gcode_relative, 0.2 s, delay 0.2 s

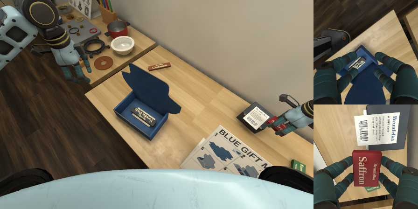R 313 -515 163, 0 -1 -100, 53 -85 1, 43, tips 19 -27 130, 19 32 131, -19 30 131, -19 -29 131. L 460 270 316, -1 0 -100, 99 14 0, 32, tips 18 24 131, 19 -24 131, -19 -23 132, -19 24 132. Base. Head 0 60. Camera 119 -2 693, 49 0 -87, -1 -100 0

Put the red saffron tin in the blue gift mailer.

T1 G91 G1 X15.3 Y45.1 Z10.6 A0.0 B-0.2 C1.4 S28.4
T2 G91 G1 X0.0 Y0.0 Z0.0 A0.0 B0.0 C0.0 S31.8
